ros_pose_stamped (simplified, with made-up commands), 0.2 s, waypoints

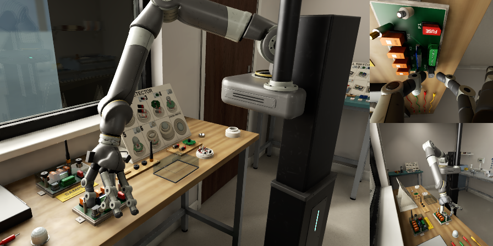R 237 591 56, -16 38 -91, -97 -23 8, 23, tips 0 -24 176, 30 124 157, 0 22 178, -30 125 157. Base. Camera -462 858 550, 71 -62 -32, -66 -75 1
pose: {position: {x: 0.2369, y: 0.5909, z: 0.0564}, orientation: {x: -0.762, y: 0.612, z: 0.186, w: 0.099}}
gripper: {position: 0.0231}
thumb: {thumb_x: 0.0000, thumb_y: -0.0242, thumb_z: 0.1756}
index: {index_x: 0.0303, index_y: 0.1245, index_z: 0.1571}
middle: {middle_x: 0.0000, middle_y: 0.0222, middle_z: 0.1784}
ring: {ring_x: -0.0303, ring_y: 0.1246, ring_z: 0.1571}
base: {forward: 0.0000, left: 0.0000, turn_left: 0.000}

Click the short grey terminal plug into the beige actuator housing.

pose: {position: {x: 0.2376, y: 0.5923, z: 0.0505}, orientation: {x: -0.762, y: 0.611, z: 0.187, w: 0.100}}
gripper: {position: 0.0235}
thumb: {thumb_x: 0.0000, thumb_y: -0.0242, thumb_z: 0.1757}
index: {index_x: 0.0303, index_y: 0.1247, index_z: 0.1575}
middle: {middle_x: 0.0000, middle_y: 0.0215, middle_z: 0.1783}
ring: {ring_x: -0.0303, ring_y: 0.1248, ring_z: 0.1574}
